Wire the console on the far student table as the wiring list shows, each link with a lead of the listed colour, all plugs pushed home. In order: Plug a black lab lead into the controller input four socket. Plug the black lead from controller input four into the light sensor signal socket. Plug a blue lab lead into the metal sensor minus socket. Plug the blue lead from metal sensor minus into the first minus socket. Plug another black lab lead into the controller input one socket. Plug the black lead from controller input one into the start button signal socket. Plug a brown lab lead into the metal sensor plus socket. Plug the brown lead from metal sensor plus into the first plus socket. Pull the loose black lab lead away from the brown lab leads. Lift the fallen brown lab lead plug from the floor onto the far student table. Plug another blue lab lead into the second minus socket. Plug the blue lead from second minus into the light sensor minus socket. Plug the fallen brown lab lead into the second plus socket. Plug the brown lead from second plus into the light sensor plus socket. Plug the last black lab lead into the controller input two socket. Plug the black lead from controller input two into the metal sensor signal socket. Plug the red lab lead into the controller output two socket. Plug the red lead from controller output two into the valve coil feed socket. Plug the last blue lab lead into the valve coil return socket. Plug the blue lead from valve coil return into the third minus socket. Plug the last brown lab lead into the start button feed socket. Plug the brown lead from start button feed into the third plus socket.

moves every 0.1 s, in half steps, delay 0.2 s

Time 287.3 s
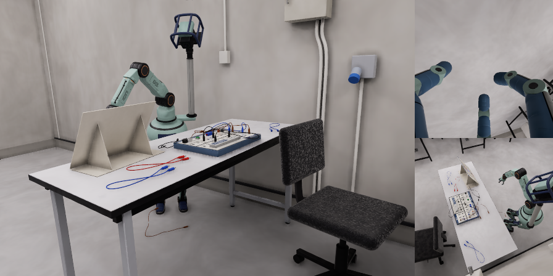C514 R326626712468591473433459439057t500441646i522512646m479513647e384507776

R500536500e505536494
R500536500e505534496
R498532501e503532497
R498526501e504528499
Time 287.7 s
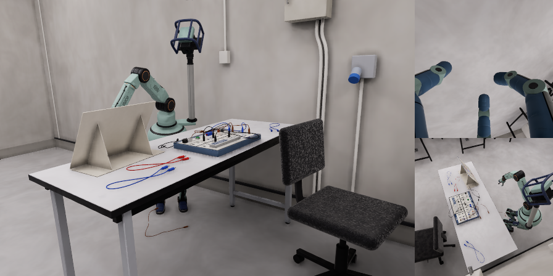C514 R326635712468591473433459439057t500441646i522512646m479513647e385515775

R501516502e504518499
R501508502
hold
hold
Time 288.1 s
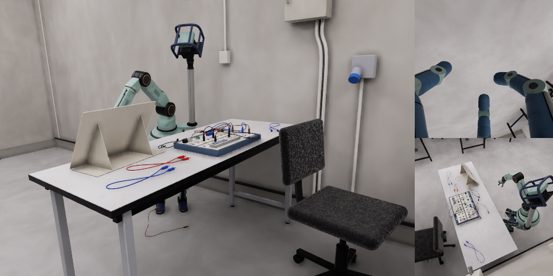C514 R326640712468591473433459439057t500441646i522512646m479513647e386521774

hold
hold
R524530512507504494500
R549558523512508486500
